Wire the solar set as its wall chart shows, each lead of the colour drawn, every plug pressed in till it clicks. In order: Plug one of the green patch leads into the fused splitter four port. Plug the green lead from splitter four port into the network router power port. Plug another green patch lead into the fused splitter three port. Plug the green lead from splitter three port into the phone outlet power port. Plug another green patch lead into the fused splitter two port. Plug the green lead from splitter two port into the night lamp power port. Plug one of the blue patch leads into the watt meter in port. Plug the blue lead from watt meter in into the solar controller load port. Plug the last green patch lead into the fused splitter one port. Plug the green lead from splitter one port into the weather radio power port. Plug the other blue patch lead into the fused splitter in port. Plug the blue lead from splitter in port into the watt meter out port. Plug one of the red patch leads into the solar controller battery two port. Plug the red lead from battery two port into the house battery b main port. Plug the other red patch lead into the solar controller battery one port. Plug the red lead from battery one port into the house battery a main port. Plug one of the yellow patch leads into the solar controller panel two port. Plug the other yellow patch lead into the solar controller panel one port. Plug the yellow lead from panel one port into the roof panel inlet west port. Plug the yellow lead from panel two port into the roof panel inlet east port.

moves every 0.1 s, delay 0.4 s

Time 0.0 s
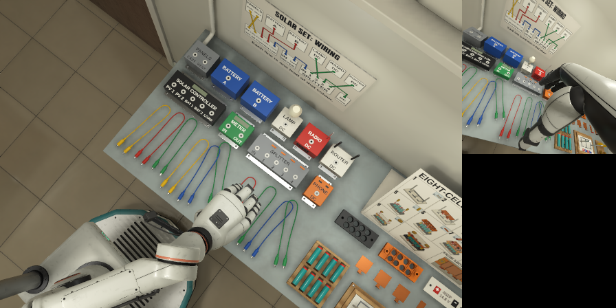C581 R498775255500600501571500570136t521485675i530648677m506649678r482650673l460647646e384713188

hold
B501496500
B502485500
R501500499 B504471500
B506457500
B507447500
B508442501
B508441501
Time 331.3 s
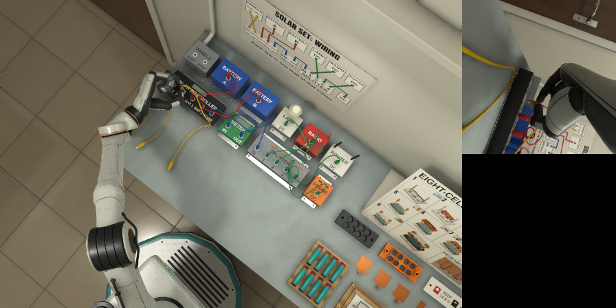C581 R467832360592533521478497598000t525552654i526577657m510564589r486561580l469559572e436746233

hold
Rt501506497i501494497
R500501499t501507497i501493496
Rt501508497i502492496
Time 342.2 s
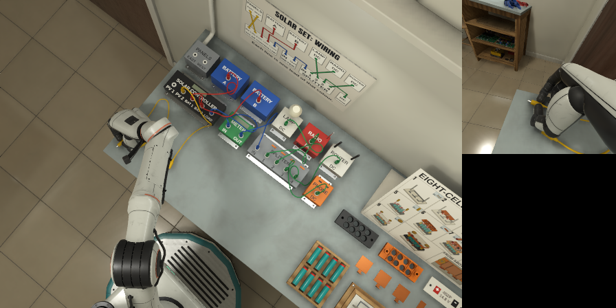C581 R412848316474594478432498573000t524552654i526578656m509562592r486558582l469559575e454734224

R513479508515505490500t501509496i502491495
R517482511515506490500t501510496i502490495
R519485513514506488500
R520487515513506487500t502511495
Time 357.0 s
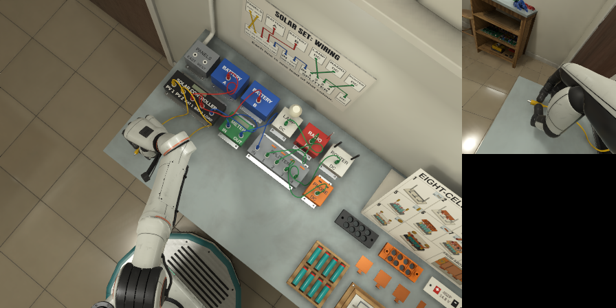C581 R429838309482598491426493567000t524553654i526578656m509564589r486560580l469559572e458724210

R518481521515505489500
R518481523514505489500
R519482526514506488500
R520483527513507488500
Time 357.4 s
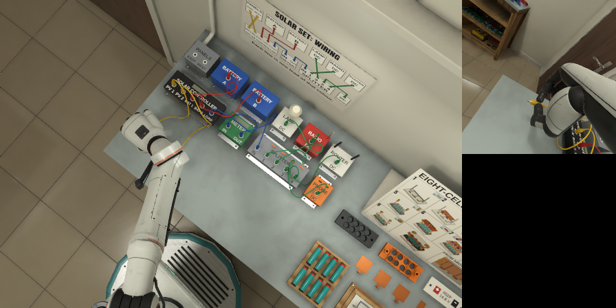C581 R434827317495599514429487569000t525553654i527578656m509564589r486561580l469559572e456719199

R520483529513507487500
R521484531512508487500
R522485532511508486500
R522486532510508486500
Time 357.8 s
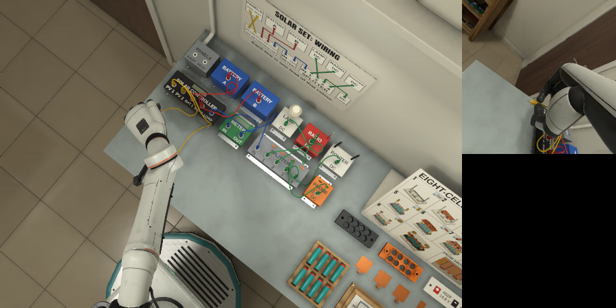C581 R443820328513593533432484572000t524553654i526578656m509564589r486561580l469559572e455717195

R521486533509509486500
R521487533508509486500
R520488534507510486500
R521491535506510486500
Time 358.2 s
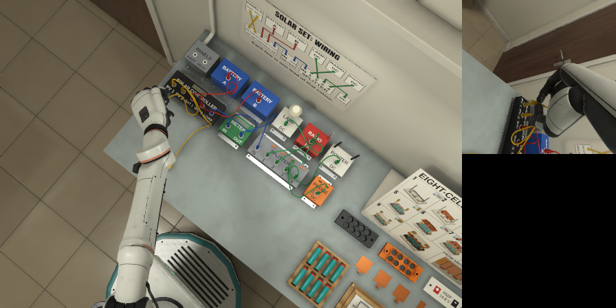C581 R454813342534583545438484576000t524553654i526578656m509564589r486561580l469559572e454718197

R521495535505510486500
R522498535505511486500
R522503535504511486500
R522507535504511487500
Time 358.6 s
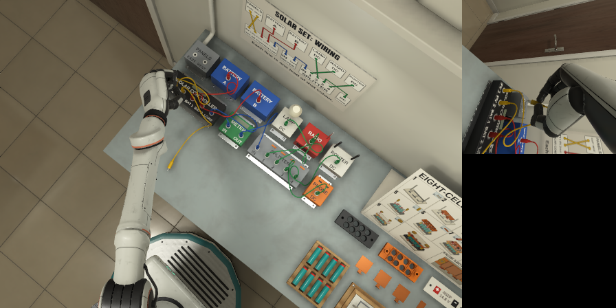C581 R465808357555569547446487583000t524553654i526578656m509564589r486561580l469559572e452722207

R521512533504511487500
R519517531503512487500
R513524522501510489500
R507528513499508491500
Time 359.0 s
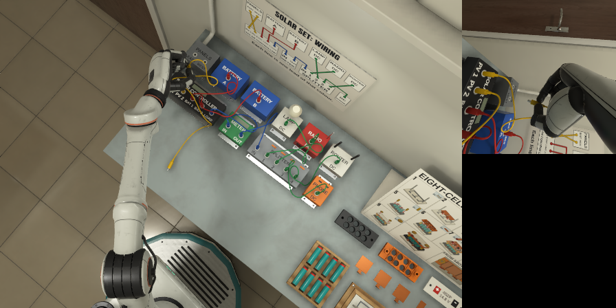C581 R476807371574554539458492591000t524553654i526578656m509564589r486561580l469559572e450732222

R503526506499504493500
R500522502499501496500
R499511500500500498500
Rt502508496i501494497
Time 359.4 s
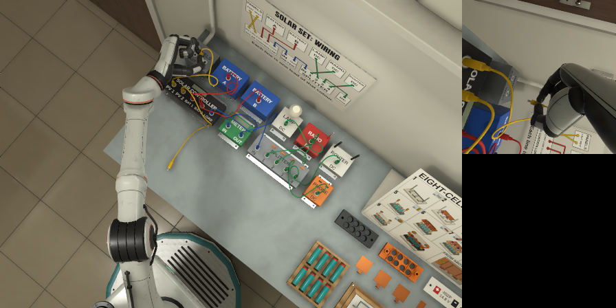C581 R484814383588541525474496596000t524553654i526578656m509564589r486561580l469559572e447750238

Rt502505498i501496499
hold
Rt501505498
hold
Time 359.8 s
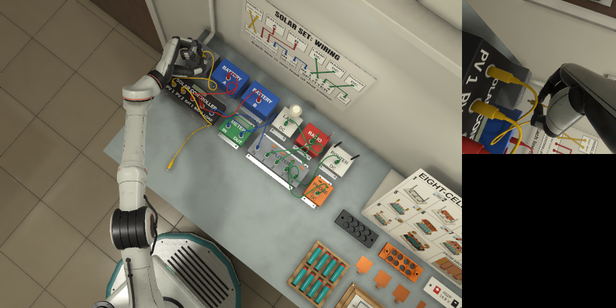C581 R485823385591535520478500598000t524553654i526578656m509564589r486561580l469559572e445759243

R500499498
R500500498
R500504498502500500500
R500508499503500500500
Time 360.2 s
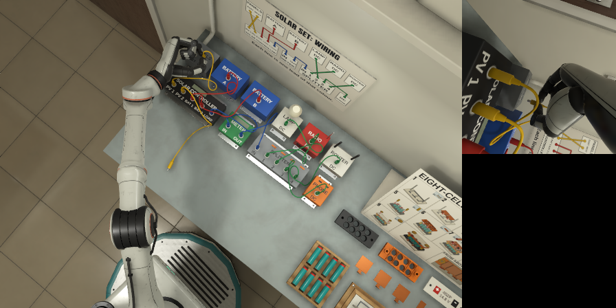C581 R485823385591535521478500598000t525553654i526578657m509564589r486561580l469559572e445759244

R500508499503500500500i501495497
R500504499t501507497i501494497
R500503498t501505498i500496498
R500503498
R500503498
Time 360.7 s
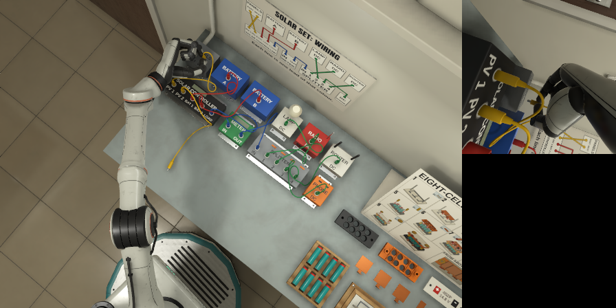C581 R485825385591535522478497598000t525553654i526578657m509564589r486561580l469559572e445760244

R500503499t500505498i501495498
hold
Rt500506497i501493497
Rt501508497i501492496
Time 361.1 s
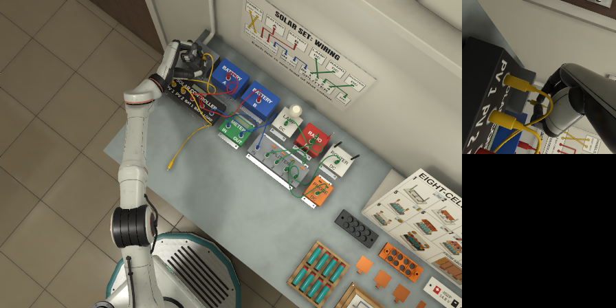C581 R485828385591534522478496597000t525553654i526578657m509564589r486561580l469559572e445761244

Rt501509496i502491495
Rt502512495i503488494m500500501
R500502498501500501500t503519490i504482489r500500501l501500501
R500504497t503522488i503479487
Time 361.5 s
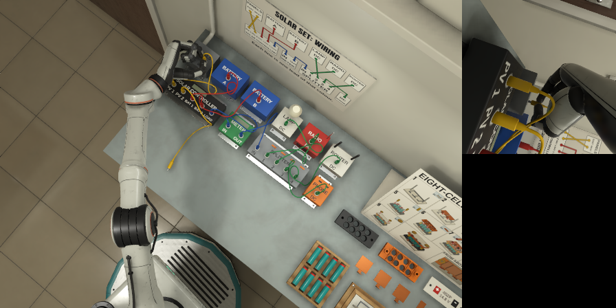C581 R485828385591534522478496597000t524553655i526578657m509564589r486561580l469559572e445761245

R500507497501500501500t503523488r499500500
R500510497
R500513497i504478486m500500499r500500499l500500499
R499514497
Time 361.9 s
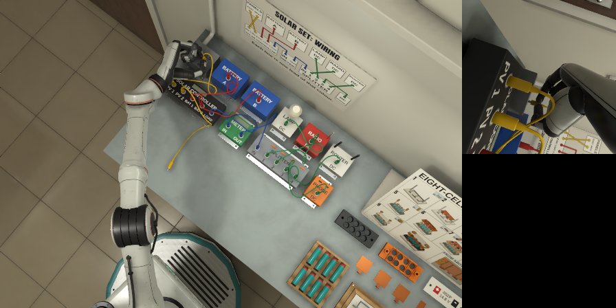C581 R485828385591535522478495597000t524553655i527577657m509564590r486561580l469559572e445761245

hold
hold
R500503499
R501500500
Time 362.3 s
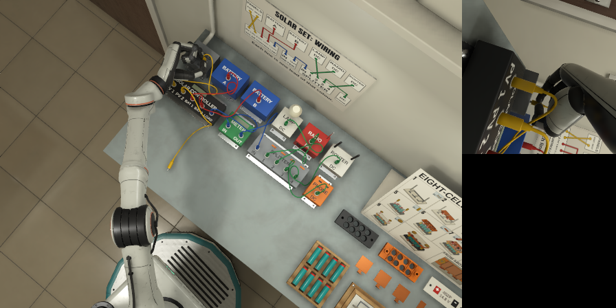C581 R485830385591535523478494597000t522554655i527578658m509564590r485561580l469559573e445761245

R501499500
hold
R500499499
hold
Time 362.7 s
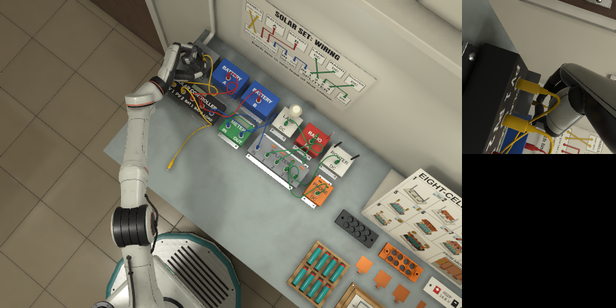C581 R485831385591535523478494597000t522554655i526578658m509564589r486561580l469559572e445762245

hold
Rt504515491i503485490m500500503r500499502l501499502
R500500499t503501498i501500496m500496507r500496505l501498507
Rt502492500i499510499m500498515r500497512l502496509
Rt502490500i499512500l501498509
R500499499t501490501r500500506
Rt500494500i499503500m500501503r500500503l500500503
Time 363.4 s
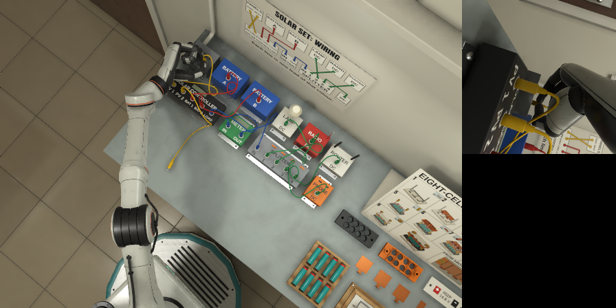C581 R485831385591536522478495597000t523554655i526577658m509564589r486560580l469559572e445761245

Rt500496500
Rt500498500
Rt500500501i500499500
hold
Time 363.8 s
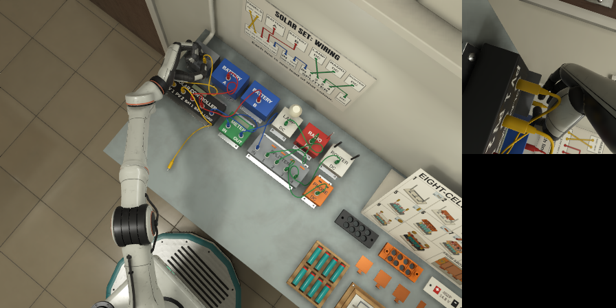C581 R485831385591535522478495597010t525544654i525589657m509562604r486557592l470556583e445762245

Rt500502500
R498498498t500502500
R496496498t499502500
R495493498t499502500
R493489497t500502499
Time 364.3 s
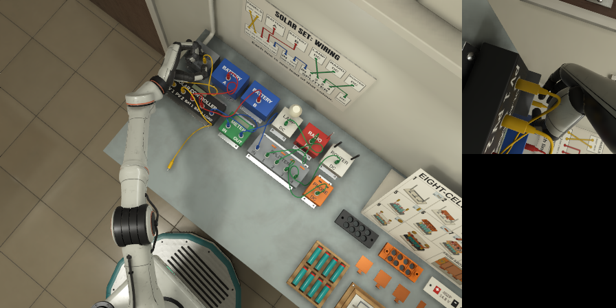C581 R485831385591535523478495597013t525541655i525589657m509562605r486557594l470556585e445762245

R491485496
R492477496501498501500
R496469496502496503500
R499464494502492507500
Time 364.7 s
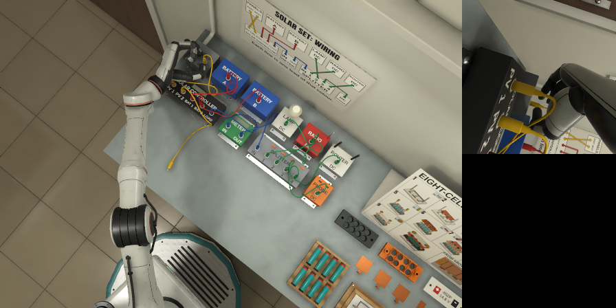C581 R484829385591535523478495597010t524544655i525589657m509562605r486557594l470556585e444761244

R498465489500487509500
R497471480498485510500
R495479472496485511500
R495487467494486511500
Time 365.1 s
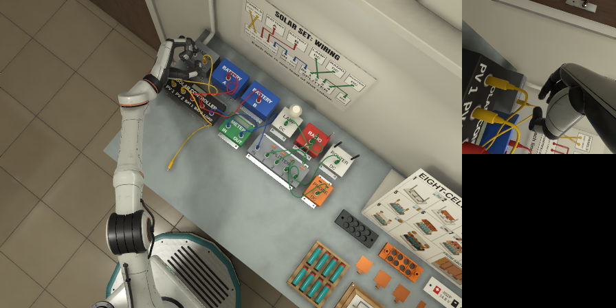C581 R481819384589537528473492596009t524545654i525589657m509562605r486557594l470556585e444754241

R495493464493487511500
R495498464492488511500
R495501463491488512500
R495502464491488512500
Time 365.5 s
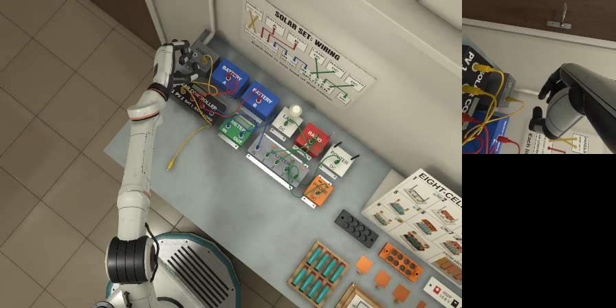C581 R478809376575550544454490588009t524545654i525589657m509562605r486557594l470556585e450736226

R496505464491489511500
R497508464490490511500
R497509465489491511500
R496507467488491511500
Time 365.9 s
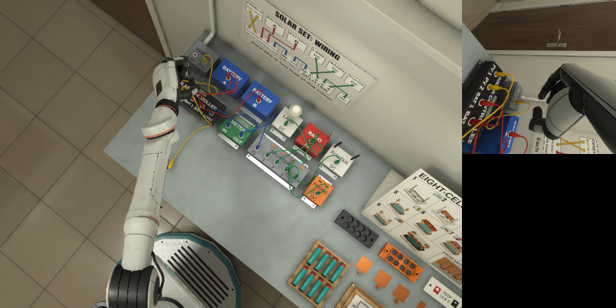C581 R474808362557565551439491579009t524545654i525589657m509562605r486557594l470556585e455725212

R495508467488491511500
R496507468487491510500
R496508470486492510500
R495509472485492510500
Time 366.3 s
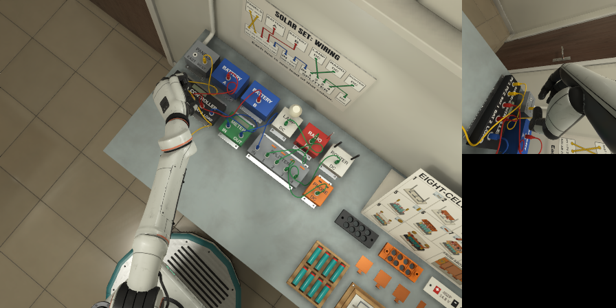C581 R471811347538578549429492570009t524545654i525589657m509562605r486557594l470556585e458720202

R495510474485493509500
R495511475485493509500
R495512477485493509500
R496514479484494509500
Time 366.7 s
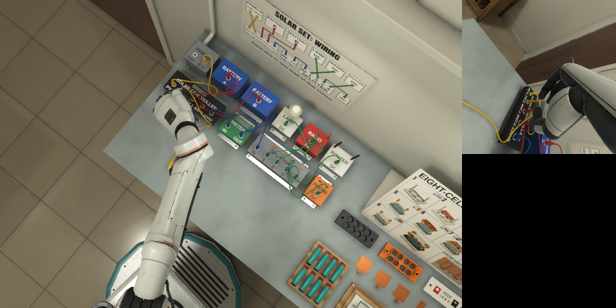C581 R467814334521590538421493561009t524545654i525589657m509562605r486557594l470556585e461719200

R496515481483495508500
R496515482483495508500
R496516483484495508500
R497518486484495507500
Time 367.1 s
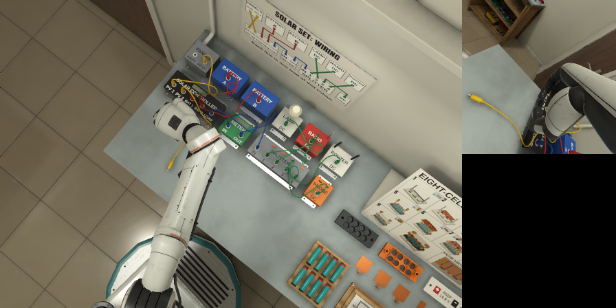C581 R464820323506598520416494553009t524545654i525589657m509562605r486557594l470556585e464721203

R497520488483496507500
R497522490483496507500
R498523490484497506500
R498521491486498505500
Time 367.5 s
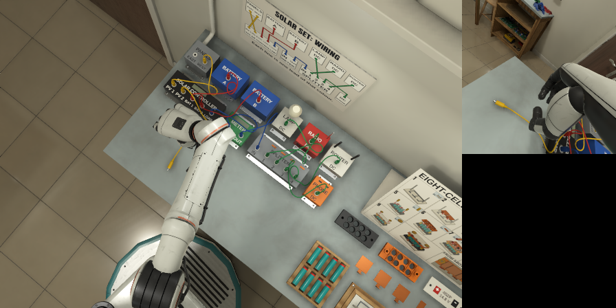C581 R462827314495600497412497547009t524545654i525589657m509562605r486557594l470556585e467727212

R498518492490498504500
R499510495495499502500
hold
hold
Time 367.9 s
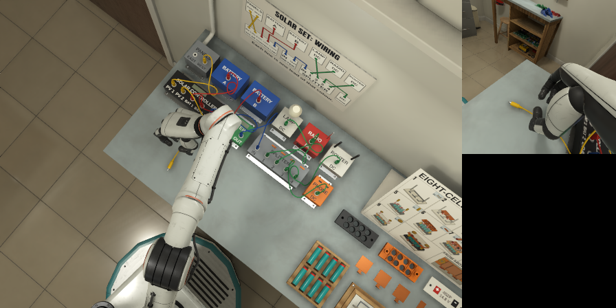C581 R460836309487595473410499543009t524545654i525589657m509562605r486557594l470556585e471737224

R500499499500500500500
hold
R500500498
R497501493
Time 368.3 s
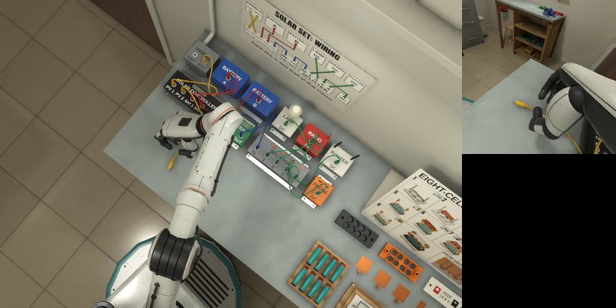C581 R460840307484593466409500542009t524545654i525589657m509562605r486557594l470556585e473742229

R494503487
R492505481
R491508480
R493512484
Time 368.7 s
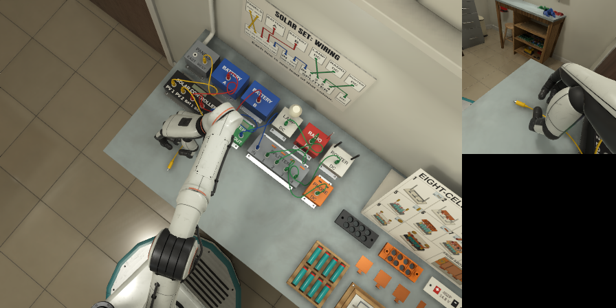C581 R459840307484593466409500542009t524545654i525589657m509562605r486557594l470556585e473742229

R495515489
R498514493
R499512496
R500508499
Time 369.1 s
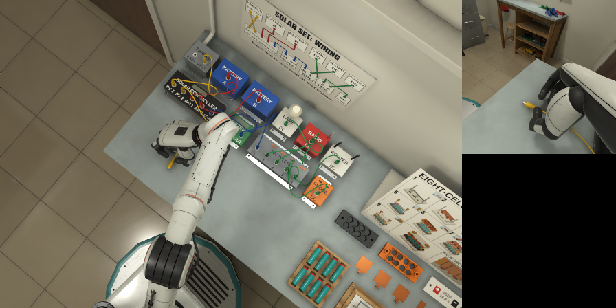C581 R456843300484593466409500542009t524545654i525589657m509562605r486557594l470556585e471738225

R500505499
R500502499
hold
Rt500499501
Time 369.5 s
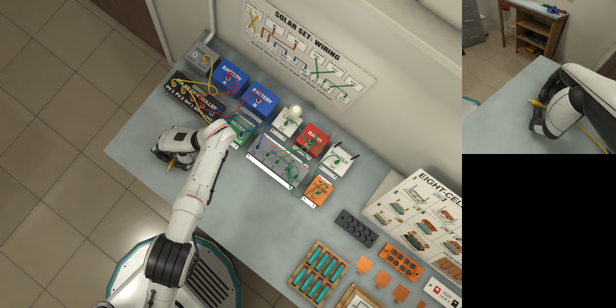C581 R455849298484593466409500542009t524545654i525589657m509562605r486557594l470556585e471738226

hold
Rt500501501i500498501
Rt500504500i501496500
R500501498i501495500
Rt500504500i501495500
Ri500496500
Rt499502500i500496500
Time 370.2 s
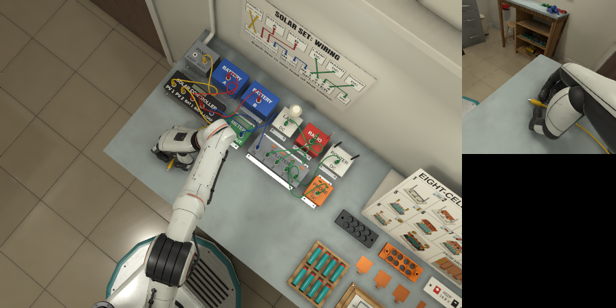C581 R455850298484593466409500542008t525545655i525588657m509562605r486557594l470556585e471739226

Rt499503500i500496500
Rt499503501i500496501
Rt500499500i499500500
Rt500503499i500497498m500500498r500500498l500500498
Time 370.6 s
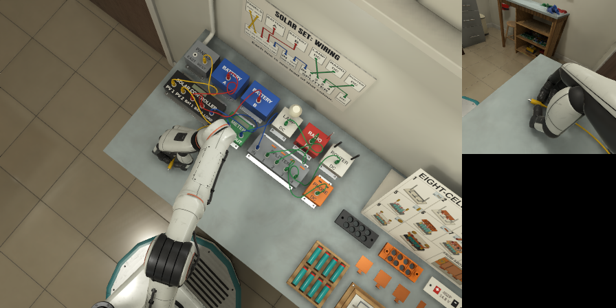C581 R455850298484593466409500542001t525550654i526582656m509562605r486557594l470556585e471739226

Rt501507496i502493495m500499495r500500496l501500496
Rt501510496i502491495r500500496l501501496
Rm500500495r500500496l501501496
Ri501493497m500500495r500500496l501501496
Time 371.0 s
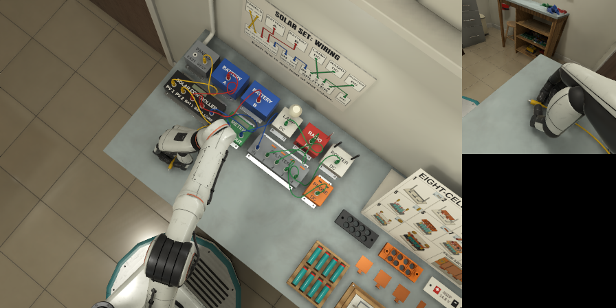C581 R455850298484593466409500542000t525551654i526579657m509562605r486557594l470556585e471739226

Rt501509496i501491496m500500496r500501496
Rm500500496r500501496l500501497
R500499498t501510496m500500496r500501496l500501497
R500492498502501499500m500500496r500501496l500501497
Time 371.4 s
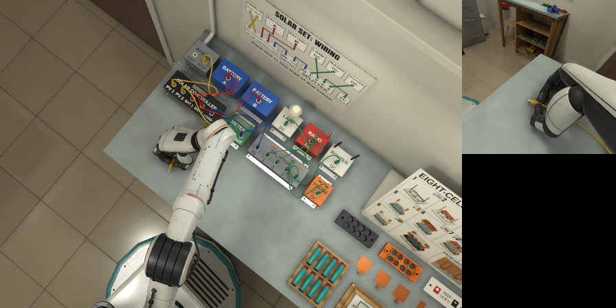C581 R455851298484593466409500542000t525553653i527578655m509562599r486557588l470557579e471739226

R499484497505501498500t501508497i502493497m500501496l500501497
R499475497510502497500t501507497i501494497r499502498
R498471497514502496500t501506498i501494498m500502498r499502498l500501498
R498469500516503494500t500505498i500496498m500502498
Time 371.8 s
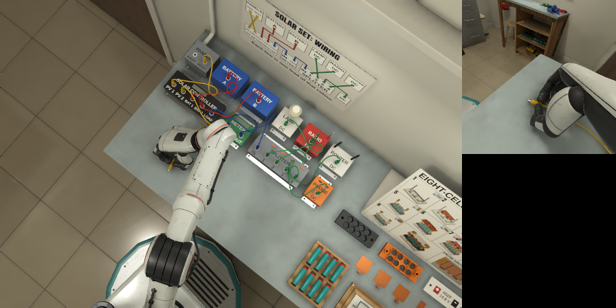C581 R455850298484593466409500542000t525553654i526577655m510562593r486558583l470558575e471739226

R498470505517503493500t501506497i501494497r500502499
R499473511517503493500t501507497i501493497
R499476516517503493500t501508496i501492496
R498479521517503493500t502510495
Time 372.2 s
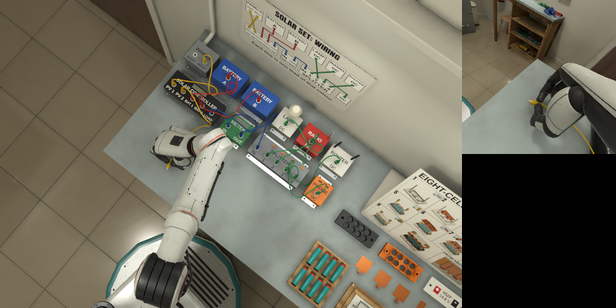C581 R455840298489598483411498545000t525553654i526578656m510564590r486560580l469559572e468730216

R498480524517503492500i502491495
R499482526517503492500t501511495i502490495
R499483529517504491500
R499484531516505491500
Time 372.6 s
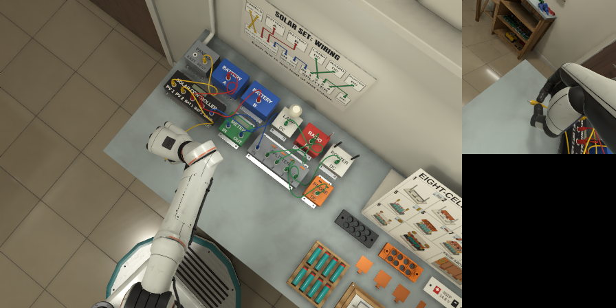C581 R455830305499600508413495548000t525553654i526577656m510565588r486561579l469559572e463721202

R498483534516505491500
R498484536516506490500
R499485538516507489500
R499485540515507489500
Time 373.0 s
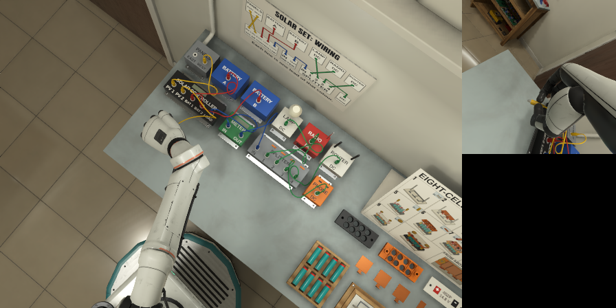C581 R455822319512594530415494552000t525553654i526577656m510565588r486561579l469559572e459718195

R500486541514508489500
R501486544514509488500
R502487544513510488500
R504487544511511489500
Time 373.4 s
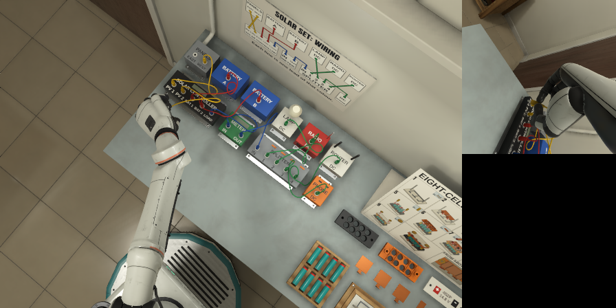C581 R455815336529583547420495559000t525553654i526577656m510565588r486561579l469559572e456718196

R506487543509511489500
R507487543508512489500
R509491541508513490500
R513496539507513490500
